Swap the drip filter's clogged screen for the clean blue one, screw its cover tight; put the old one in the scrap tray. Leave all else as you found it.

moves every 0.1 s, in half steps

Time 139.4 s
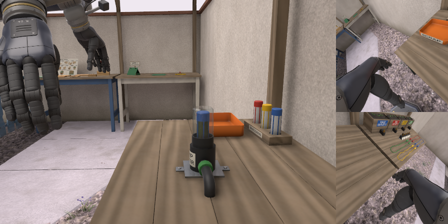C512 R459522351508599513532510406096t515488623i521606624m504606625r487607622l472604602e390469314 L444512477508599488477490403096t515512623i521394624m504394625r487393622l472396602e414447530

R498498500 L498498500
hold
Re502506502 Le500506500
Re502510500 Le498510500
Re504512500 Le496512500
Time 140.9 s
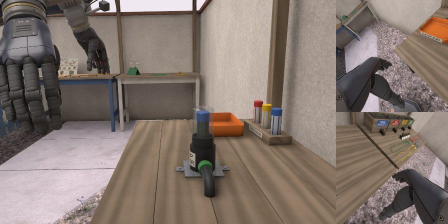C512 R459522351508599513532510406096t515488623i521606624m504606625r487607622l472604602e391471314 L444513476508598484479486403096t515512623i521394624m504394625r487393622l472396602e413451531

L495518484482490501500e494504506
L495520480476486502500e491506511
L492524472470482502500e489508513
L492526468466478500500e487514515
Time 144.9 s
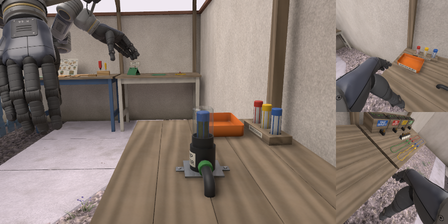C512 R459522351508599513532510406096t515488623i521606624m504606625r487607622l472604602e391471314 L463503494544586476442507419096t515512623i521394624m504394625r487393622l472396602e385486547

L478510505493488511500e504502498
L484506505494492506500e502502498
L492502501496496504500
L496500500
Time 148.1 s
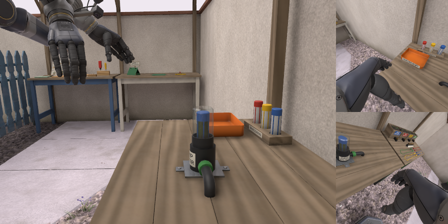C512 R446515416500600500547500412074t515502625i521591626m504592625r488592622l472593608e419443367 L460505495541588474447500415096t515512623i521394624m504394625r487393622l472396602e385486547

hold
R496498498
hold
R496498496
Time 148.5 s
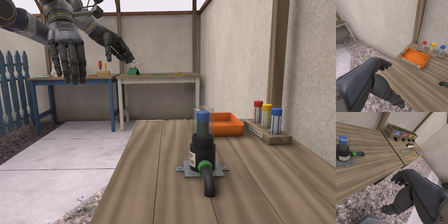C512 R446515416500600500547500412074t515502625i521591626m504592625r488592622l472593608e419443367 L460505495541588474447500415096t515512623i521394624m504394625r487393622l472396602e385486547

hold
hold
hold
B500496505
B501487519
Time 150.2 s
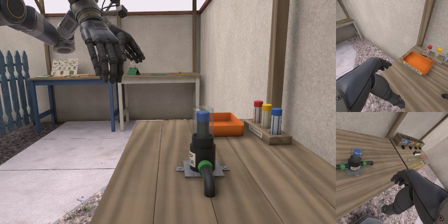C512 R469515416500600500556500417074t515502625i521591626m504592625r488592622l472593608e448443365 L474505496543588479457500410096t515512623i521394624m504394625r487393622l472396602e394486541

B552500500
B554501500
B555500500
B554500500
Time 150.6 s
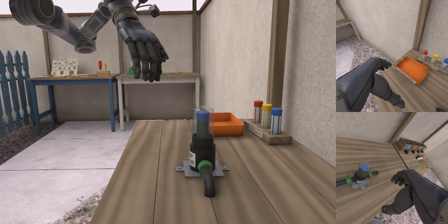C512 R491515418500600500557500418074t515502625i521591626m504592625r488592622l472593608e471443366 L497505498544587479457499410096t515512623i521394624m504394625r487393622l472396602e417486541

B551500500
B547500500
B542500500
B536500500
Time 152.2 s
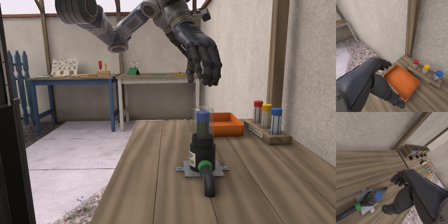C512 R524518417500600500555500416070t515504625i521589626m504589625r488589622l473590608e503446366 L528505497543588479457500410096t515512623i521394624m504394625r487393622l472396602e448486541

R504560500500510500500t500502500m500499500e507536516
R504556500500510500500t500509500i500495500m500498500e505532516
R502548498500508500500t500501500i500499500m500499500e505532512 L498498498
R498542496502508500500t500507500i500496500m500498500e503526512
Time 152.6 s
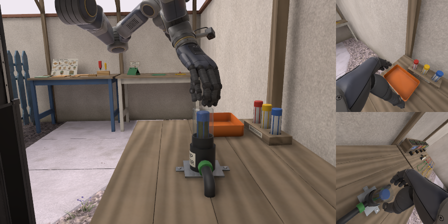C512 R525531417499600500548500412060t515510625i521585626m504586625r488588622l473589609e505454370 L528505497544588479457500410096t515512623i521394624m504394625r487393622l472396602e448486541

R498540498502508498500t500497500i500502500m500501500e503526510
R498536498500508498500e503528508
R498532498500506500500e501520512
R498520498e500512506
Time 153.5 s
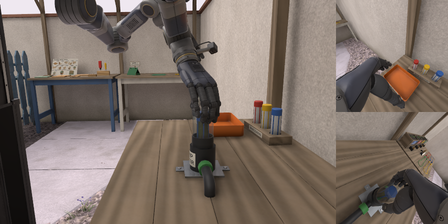C512 R525541417500600500543500410064t515507625i521586626m504587625r488588622l473589609e505459372 L528505497544588479457500410096t515512623i521394624m504394625r487393622l472396602e448486541

Re502514496
Re503536490
Re501548486
Re499554484
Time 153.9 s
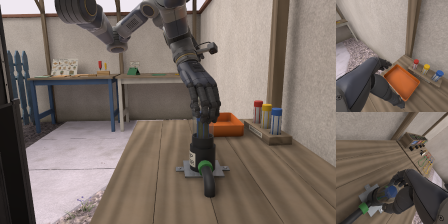C512 R525541417500600500543500410064t515507625i521586626m504587625r488588622l473589609e505466370 L528505497543588479457499410096t515512623i521394624m504394625r487393622l472396602e448486541

Rt500504500i500495500m500494500r500494500l500493500e497548488
Rt500510500i500489500m500488500r500488500l500486500
R498500496t500510500i500489500m500488500r500488500l500487500e500516496
R498498496500498500500t500510500i500490500m500497500r500493500l500495500e500510496
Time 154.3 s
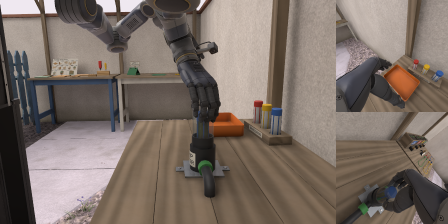C512 R525541417500600500543500410049t515514625i521579626m504578626r488577622l473576609e505472367 L528505497544588479457500410096t515512623i521394624m504394625r487393622l472396602e448486541

Rt500501499i500499499r500496500l500499500
R496500500500498500500t501515497i500493498m500496498
Rt502528493i499486497m500492497
R498498498500498500500t502533491i499482496m500490497
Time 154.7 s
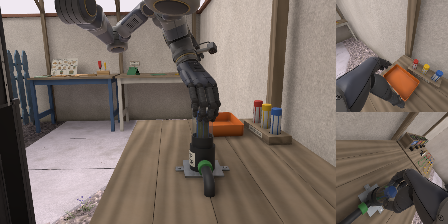C512 R525541417499600500544500410048t516516624i521579625m504578625r488573622l473575609e505473367 L528505497543588479457500410096t515512623i521394624m504394625r487393622l472396602e448486541

R498498496500496500500t502531492i499481497m500489498
R498498496500492498500t502532491i500478496m501487497r500498500l500498500
R498498496500486498500t501532491
R498498498502478500500r500498500
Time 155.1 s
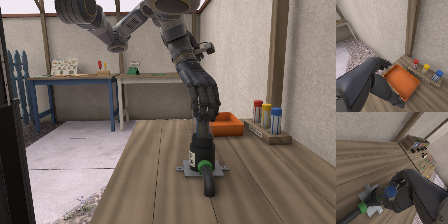C512 R525541417500600500550500413046t517517624i521578625m504577625r488571622l473574609e505473366 L528505497544588479457500410096t515512623i521394624m504394625r487393622l472396602e448486541

R500498498502470500500
R500498498500462500500
R500498500500452500500t497533491e500480474
R500498500500436500500
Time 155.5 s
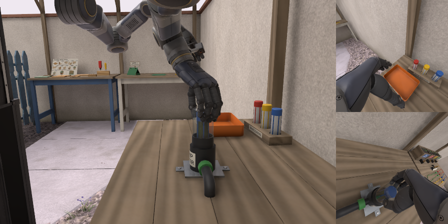C512 R524541417500600500571500430046t518517624i521578625m504577625r488570622l473573609e505470361 L528505497543588479457500410096t515512623i521394624m504394625r487393622l472396602e448486541

R500498498500422500500e496464442
R500498498502410500500
R500498496502404500500e482462415
R500498496500402500500i499481496
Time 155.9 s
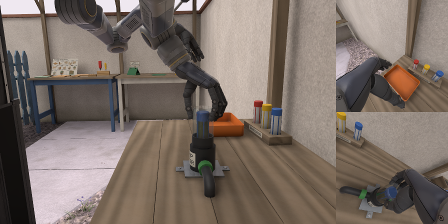C512 R525540417499600500599501487046t514516624i522577625m504577625r488570622l473573609e503463347 L528505497543588479457500410096t515512623i521394624m504394625r487393622l472396602e448486541

R500498496500402500500e470460416
R500498496502400500500
R500498496502408500500t503533491i499482496e468452446
R502498496502432500500
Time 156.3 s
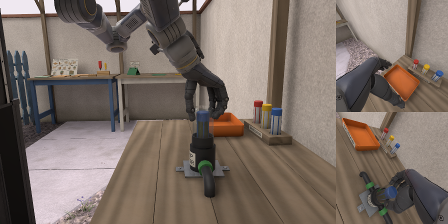C512 R524540417499600500583501556046t514516624i522577625m504578625r488570622l473573609e496454332 L528505497544588479457500410096t515512623i521394624m504394625r487393622l472396602e447486541

R502498498502454500500e490456499
R502498498500464500500
R502500498500464500500
R502498498500464500500e498454524
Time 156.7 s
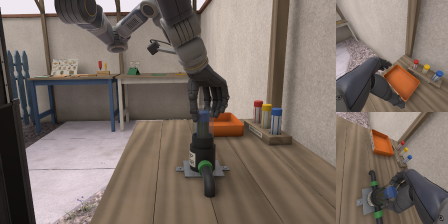C512 R524540417500600499563501578046t515516624i522577625m504577625r488570622l473573609e495444334 L528505497544588479457500410096t515512623i521394624m504394625r487393622l472396602e448486541

R504498498502468500500e498488506
R504498500502470500500
R502498500500470500500e497574454
R502498500500468500500
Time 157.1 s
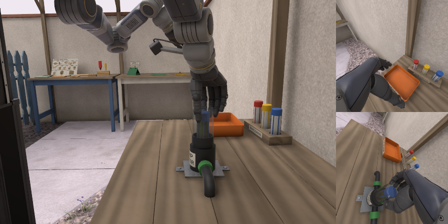C512 R524540417500600499539501592046t515516624i522577625m504577625r488570622l473573609e494448330 L528505497544587479457500410096t515512623i521394624m504394625r487393622l472396602e448486541

R502498500502468500500e491590460
R502498500502470500500e490588471
R502498502500458502500e491604485
R502498500500436502500e496612506
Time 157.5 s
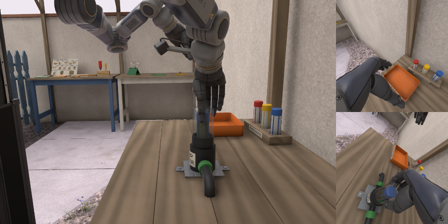C512 R524540417500600499513501599046t516516624i522577625m504577625r488570622l473573609e492467324 L528505497544588479457500410096t515512623i521394624m504394625r487393622l472396602e448486541

R502498500502418502500
R500498500502406502500
R500498502500402500500e539516582
R500498502500400500500
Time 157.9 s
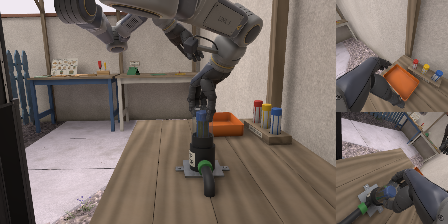C512 R524540417501600500449501586046t516516624i522578625m504577625r488570622l473573609e497479334 L528505497544588479457500410096t515512623i521394624m504394625r487393622l472396602e448486541

R500498502500402502500e539490602
R500498502500410502500i498480496m500489498
R498498502500428502500e521480583
R498498502500460502500
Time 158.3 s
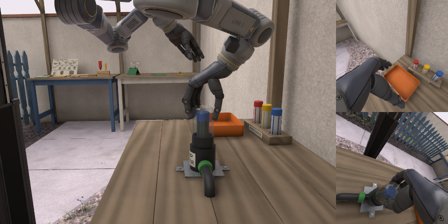C512 R525540417500600500407500537046t517517624i521578625m504577625r488570622l473573609e503476353 L528505497544588479457500410096t515512623i521394624m504394625r487393622l472396602e448486541

hold
hold
R498500498500500500500
hold
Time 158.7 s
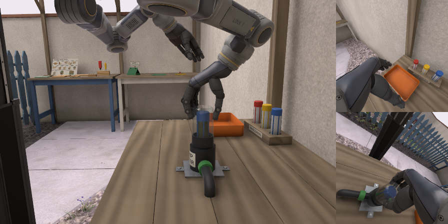C512 R525540416500600500405500532046t516517624i521578625m504578626r488570622l473573609e504476355 L528505497544588479457500410096t515512623i521394624m504394625r487393622l472396602e448486541

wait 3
R498498502t499517497i500489499m501494499
Rt501500500i500499500m500499500
R496498502500504500500t500499500i500501500m500501500r500502500l500502500
R496498502500508500500t500498500i500502500m500502500r500503500l500503500
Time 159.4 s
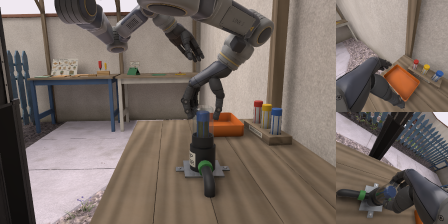C512 R525540417501600500405500532050t517515625i521580626m504579626r488571622l473574609e504476354 L528505497543588479457500410096t515512623i521394624m504394625r487393622l472396602e448486541

R498498502500524502500t499497500i499503500m500504500r500505500l500505500
R496498500500546502500t499492500i499506500m500506500r500511500l500511500
R496500496500570500500t499495500i500505500m500503500r500510500l500509500e481508429
R496500494500590500500t499498500i500501500l500506500
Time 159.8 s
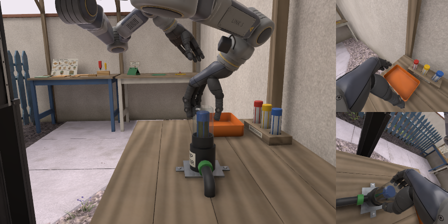C512 R525540417500600500421500561061t516509625i520586626m504584626r488582622l473584609e501477345 L528505497543588479457500410096t515512623i521394624m504394625r487393622l472396602e448486541

R496498496500602500500t499501500i501498500e464504406
R496498498502606500500e460490410
R498498498502598500500
R498498500500588500500t500501500i500499500e479446451
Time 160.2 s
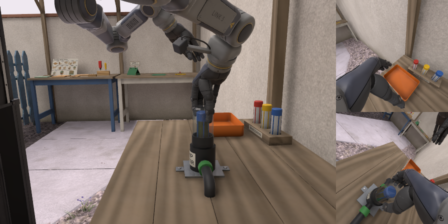C512 R525540417500600500476500597059t515509625i521584626m504584626r488584622l472586609e493475326 L528505497544588479457500410096t515512623i521394624m504394625r487393622l472396602e447486541

R498498500500578500500
R498498500502562500500e500432496
R498498500502548500500
R498498500500544500500
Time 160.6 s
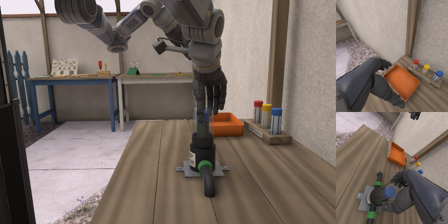C512 R525540417500600500532500595059t515510625i521583626m504584626r488584622l472586609e493460324 L528505497544588479457500410096t515512623i521394624m504394625r487393622l472396602e448486541

R498498500500544500500e512424537
R496500500500544500500
R496500500502546502500
R496500498502550502500e504528498
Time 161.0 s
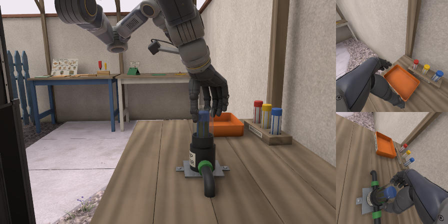C512 R524540417499600500560501580059t515510625i521583626m504584626r488584622l472586609e494450329 L528505497543588479457500410096t515512623i521394624m504394625r487393622l472396602e448486541

R500498498500552500500
R500498498500554498500
R500498500500574498500e520552527
R498498500500596500500e532548560
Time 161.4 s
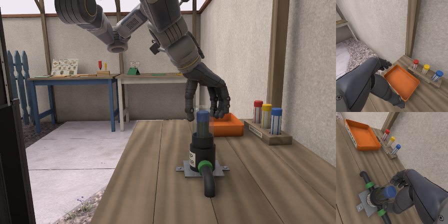C512 R525540417499600500585501553059t515510625i521583626m504584626r488584622l472586609e497460331 L528505497544588479457500410096t515512623i521394624m504394625r487393622l472396602e448487541

R498498502500608500500
R498498500500612500500e534540598
R498502498498612500500
R498500498498612500500e517542599
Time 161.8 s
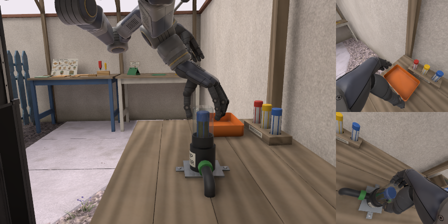C512 R525540417500600501597500475059t515510625i521583626m504584626r488584622l472586609e504470350 L528505497544588479457500410096t515512623i521394624m504394625r487393622l472396602e448487541

R496502498498610502500e510520596
R494502498498610502500e508478592
R496500498498600500500e503458582
R498496500500586500500e500452564
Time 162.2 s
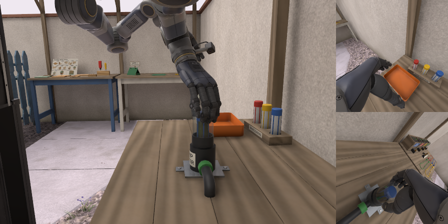C512 R524540417500600500548500412059t515510625i521583626m504584626r488584622l472586609e505468369 L528505497543588479457500410096t515512623i521394624m504394625r487393622l472396602e448486541

R498496498500554500500e498466538
R498498498500520500500
hold
hold
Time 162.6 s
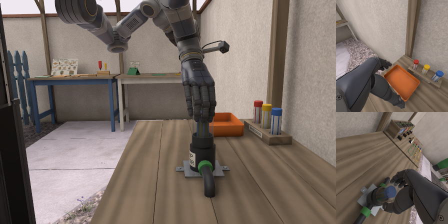C512 R525540417500600500517500401059t515510625i521583626m504584626r488584622l472586609e505464374 L528505497543588479457500410096t515512623i521394624m504394625r487393622l472396602e448486541

hold
hold
hold
Re499522492
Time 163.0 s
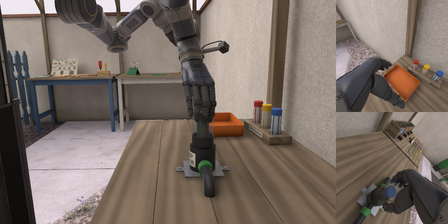C512 R525540417500600500517500402059t515510625i521583626m504584626r488584622l472586609e505464374 L528505497543588479457500410096t515512623i521394624m504394625r487393622l472396602e448486541

Re499544488
Re497550488
Rt500503500i500497500m500496500r500497500l500497500e497544492
Rt500511500i500489500m500488500r500489500l500488500
